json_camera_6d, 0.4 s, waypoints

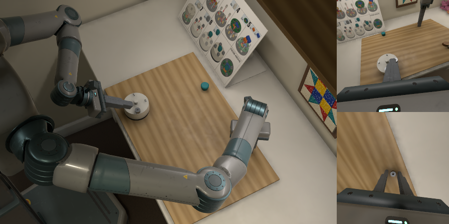R 275 134 1674, 2 52 85, 100 7 -6, 34. L -146 -25 1695, 78 14 61, 24 83 -50, 0. Base. Camera 1534, -2 -52 -86
{"right": {"position": [0.275, 0.134, 1.674], "rotation": [0.093, -0.852, 0.515, 0.995, 0.070, -0.065], "gripper": 0.034}, "left": {"position": [-0.146, -0.025, 1.695], "rotation": [0.581, -0.540, -0.609, 0.244, 0.829, -0.502], "gripper": 0.000}, "base": [0.000, 0.000, 0.000]}

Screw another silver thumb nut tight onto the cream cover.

{"right": {"position": [0.275, 0.134, 1.674], "rotation": [0.093, -0.853, 0.514, 0.995, 0.069, -0.066], "gripper": 0.013}, "left": {"position": [-0.146, -0.026, 1.694], "rotation": [0.581, -0.540, -0.609, 0.244, 0.829, -0.503], "gripper": 0.000}, "base": [0.000, 0.000, 0.000]}
